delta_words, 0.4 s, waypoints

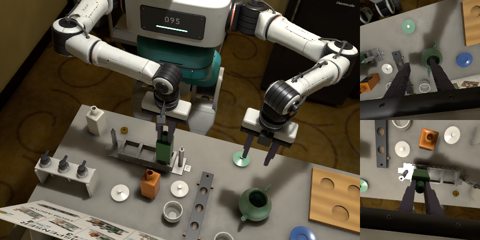R 3 949 630, 0 100 0, -95 0 30, 21. L 258 883 527, 0 100 0, 93 0 -37, 50. Base. Camera 1110, 4 81 59, 100 -5 0

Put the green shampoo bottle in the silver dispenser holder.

R right 1 down 25 close 21 L left 1 away 1 B499500500
